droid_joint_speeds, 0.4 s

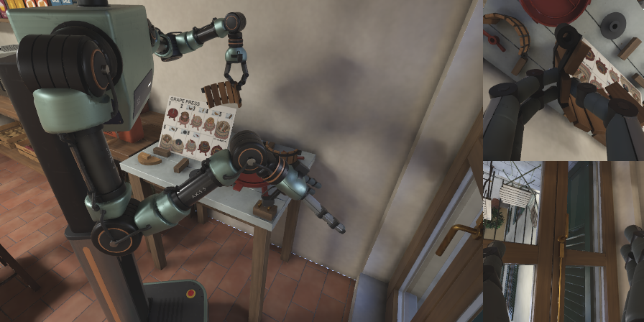R joints -1 6 127 1 -75 -89, 552 -268 324, 78 -4 -62, 0 100 -7, 126, tips 0 -75 146, 12 74 147, -12 74 147. L joints 15 71 117 81 -109 32, 410 419 414, 3 -3 -100, -100 -7 -3, 4, tips 0 11 145, 12 -10 146, -12 -10 146. Torso joints 938. Base. Camera 302 -702 730, 10 84 -53, 99 -11 2

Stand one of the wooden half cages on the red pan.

[0.03, -0.01, -0.05, -0.01, 0.01, -0.01, 0.00, 0.000, 0.000, 0.000, 0.000, 0.000, 0.000, 0.000, 0.000, 0.000, 0.06, -0.12, -0.04, -0.09, -0.11, -0.04, 1.00, 0.000, 0.000, 0.000, 0.000, 0.000, 0.000, 0.000, 0.000, 0.000, 0.000, -0.156, -0.112, -0.384]
